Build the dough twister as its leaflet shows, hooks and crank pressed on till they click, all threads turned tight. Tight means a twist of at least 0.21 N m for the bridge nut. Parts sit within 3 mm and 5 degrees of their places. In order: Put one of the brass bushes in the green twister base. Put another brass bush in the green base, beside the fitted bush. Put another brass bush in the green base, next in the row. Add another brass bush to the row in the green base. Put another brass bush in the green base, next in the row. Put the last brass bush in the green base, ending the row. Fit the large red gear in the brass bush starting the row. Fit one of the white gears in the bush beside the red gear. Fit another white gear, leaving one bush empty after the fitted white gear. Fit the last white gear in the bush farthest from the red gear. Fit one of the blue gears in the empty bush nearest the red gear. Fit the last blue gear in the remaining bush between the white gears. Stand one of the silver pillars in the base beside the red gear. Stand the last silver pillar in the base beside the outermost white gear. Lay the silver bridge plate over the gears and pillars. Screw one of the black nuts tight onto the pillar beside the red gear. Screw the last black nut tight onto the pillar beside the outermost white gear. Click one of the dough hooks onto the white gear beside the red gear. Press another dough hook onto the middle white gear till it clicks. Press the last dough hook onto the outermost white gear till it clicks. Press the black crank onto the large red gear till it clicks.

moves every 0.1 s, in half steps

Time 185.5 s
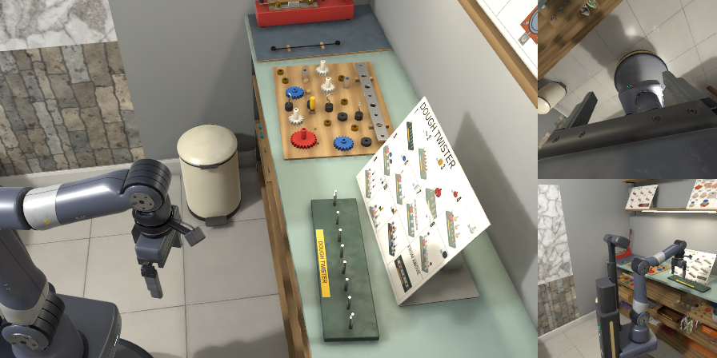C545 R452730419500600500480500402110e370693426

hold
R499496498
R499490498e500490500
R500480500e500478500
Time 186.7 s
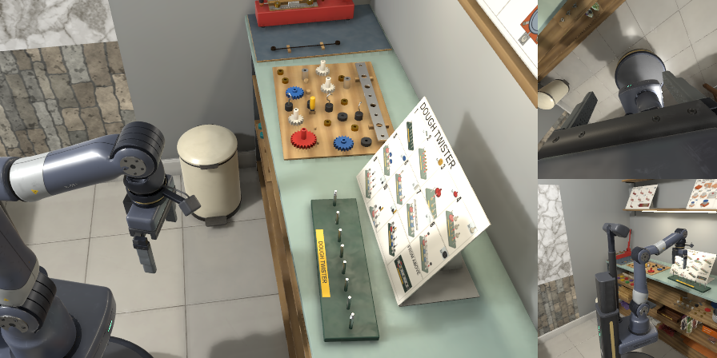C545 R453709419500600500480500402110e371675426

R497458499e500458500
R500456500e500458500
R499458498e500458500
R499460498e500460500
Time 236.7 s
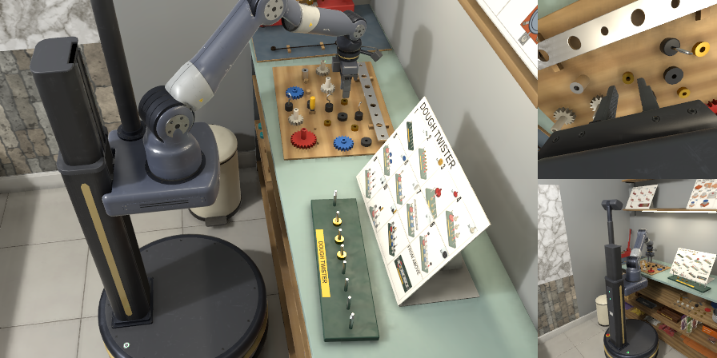C545 R558779621499600500504500400035e497676579

R499500498
R499498498
hold
R498508497
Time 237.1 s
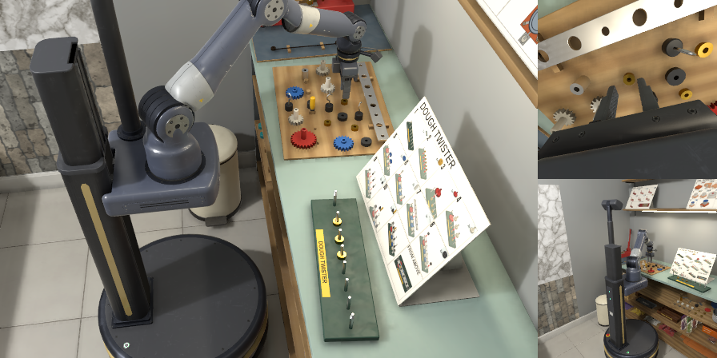C545 R558779621500600500504500400035e497676579

R501526495
R501538495
R501538495
R500526496
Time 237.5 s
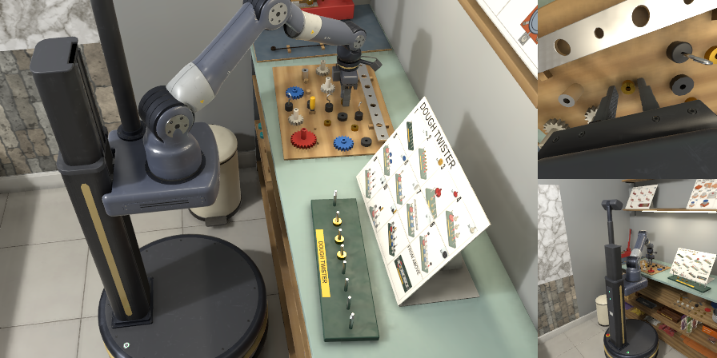C545 R558786620500600500504500400035e500680580

hold
hold
R498498497500500500482
hold
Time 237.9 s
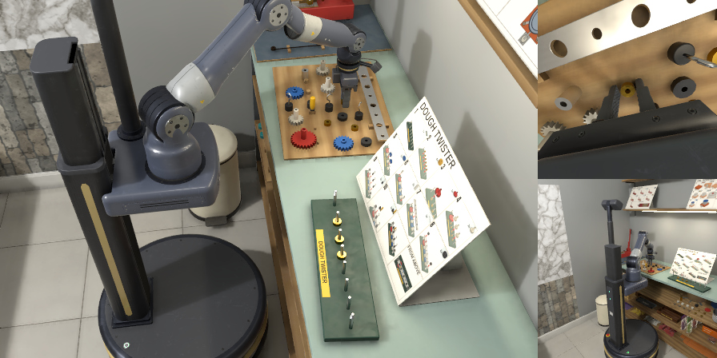C545 R558788620500600500504500400024e500680581

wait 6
R498498497
hold
hold
hold
R498472497
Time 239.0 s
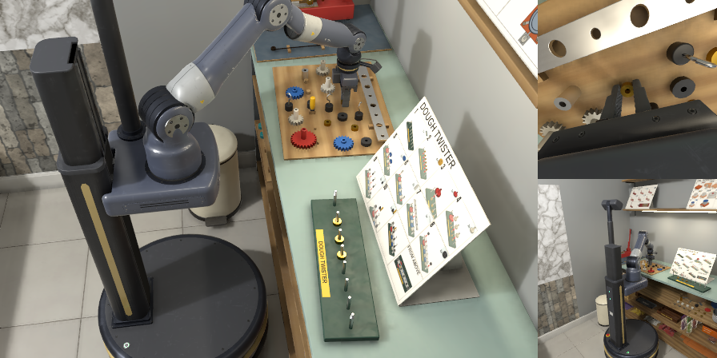C545 R558788620500600500504500400020e500680581

R497444495
R496418486
R495408471
R494426437
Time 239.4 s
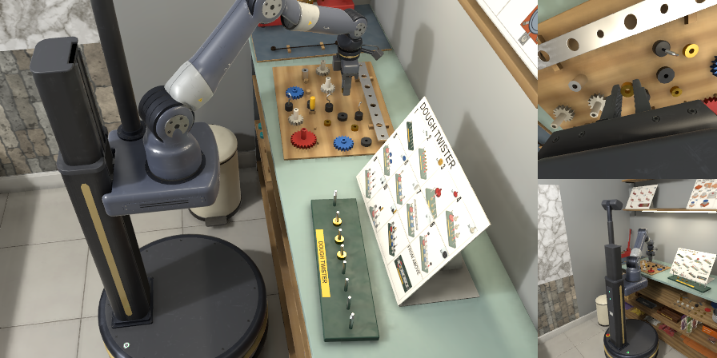C545 R558772617500600501504501400020e495672576

R490456407
R488482391
R489494389
R489500384
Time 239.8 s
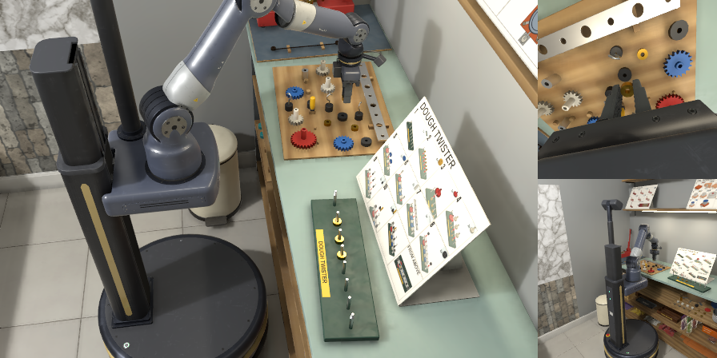C545 R556767598500600501504501400020e491662564

R488500387
R489500389
R488500387
R488500387
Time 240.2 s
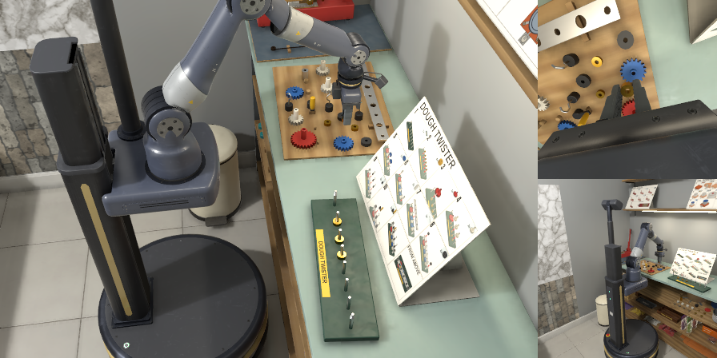C545 R554767571500600501504501400020e489656552

R488498387
R489498389
R489500389
R490500386
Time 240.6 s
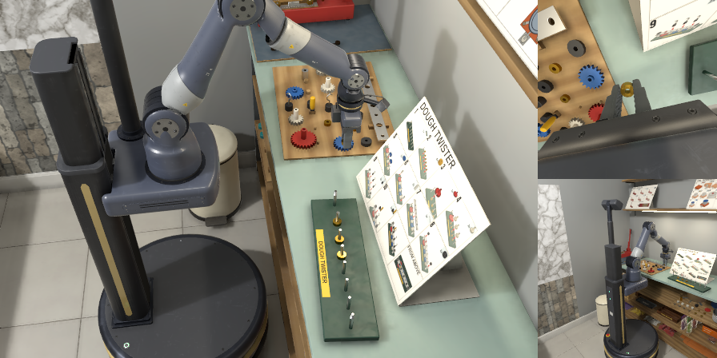C545 R552767549500600501504501400020e487653541

R488500387
R489500389
R489500389
R489500389
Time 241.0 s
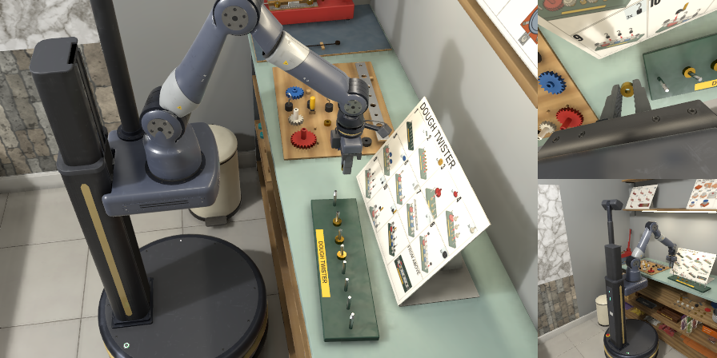C545 R549767522500600501504501400020e485653531

R489500389
R489500389
R489498389
R489498389
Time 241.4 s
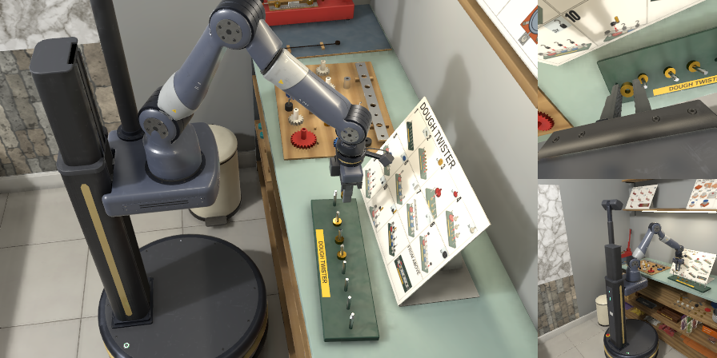C545 R547768500500600501504501400020e485655520

R489500389
R489500389
R491500388
R490504390
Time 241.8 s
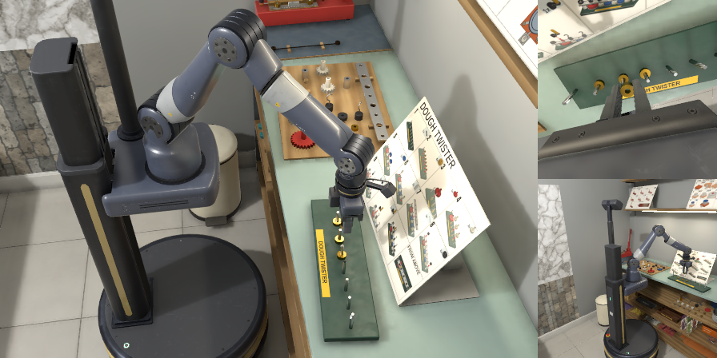C545 R545768473500600501504501400020e486659508

R489508398
R492514422
R494518450
R497512479
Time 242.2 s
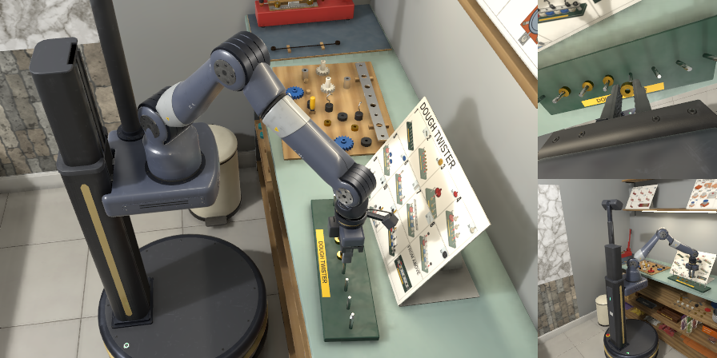C545 R543771455500600501504501400020e487665498

R499504494
hold
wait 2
R499498503
R499498505
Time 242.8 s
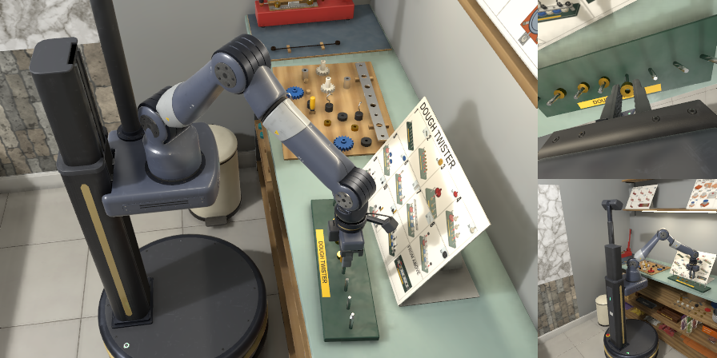C545 R543772454500600500504500400020e487665498

hold
hold
hold
R500502500
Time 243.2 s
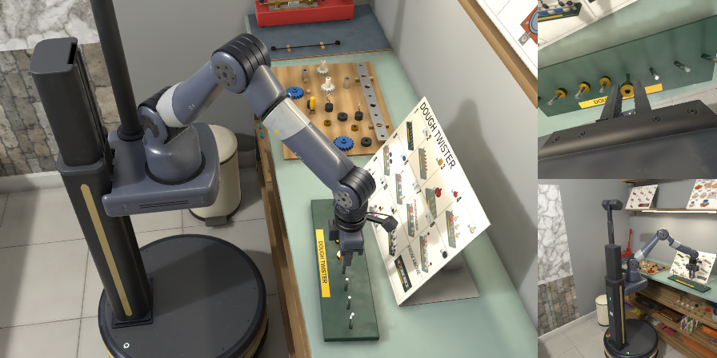C545 R543772455500600500504500400020e487665498

R500506500
R500508500
R498510501499500498500
R498510501
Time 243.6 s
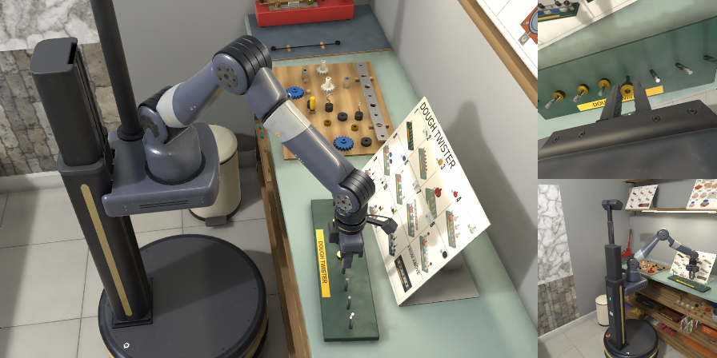C545 R544774455500600500504500400020e488666498

R498510501
R498510501
R498510501
R498510501
